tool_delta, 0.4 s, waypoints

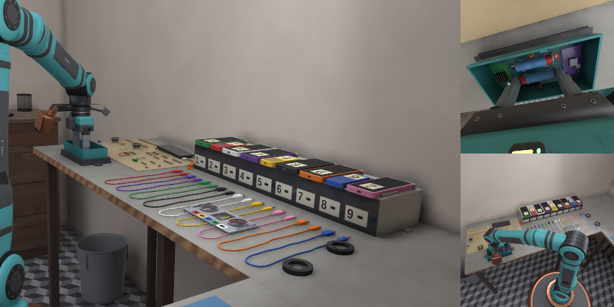R -492 333 1561, 0 100 0, 62 0 -78, 72. Camera 360, 1 20 98, 100 -5 0

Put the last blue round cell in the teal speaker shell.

R499500499500500500506
